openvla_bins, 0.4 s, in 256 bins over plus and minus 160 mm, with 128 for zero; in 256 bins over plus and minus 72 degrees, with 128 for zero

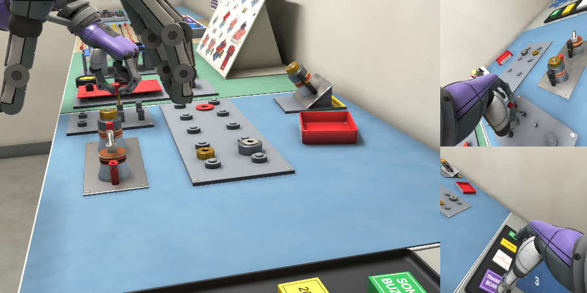R -91 -41 391, 4 94 34, 97 -11 20, 96, tips 15 -12 123, 21 106 124, 4 106 125, -13 107 122. L -191 -97 1014, 4 94 34, -97 -4 22, 0, tips 17 -35 106, 21 -55 108, 6 -45 63, -10 -43 55. Base. Camera 302, -4 -94 -34

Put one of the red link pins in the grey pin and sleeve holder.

128 128 128 128 128 128 255 128 128 128 128 128 128 128 128 128 128 128 128 128 128 128 128 128 128 0 128 129 128 128 127 129 128 128 128 128 128 128 128 128 128
